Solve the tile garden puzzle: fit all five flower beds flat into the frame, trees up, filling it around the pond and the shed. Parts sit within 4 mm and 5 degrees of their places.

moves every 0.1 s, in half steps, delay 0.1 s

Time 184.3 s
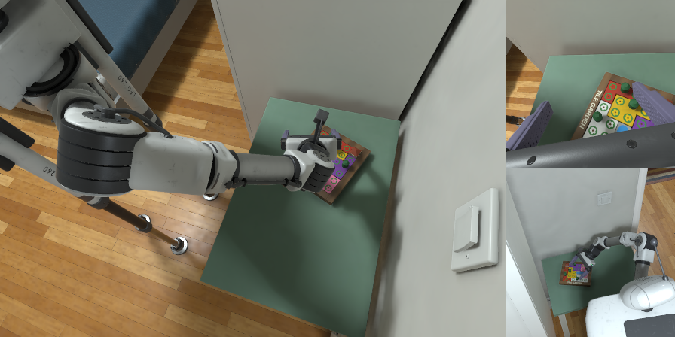C564 R517667348506565575600499493110e445572287

done
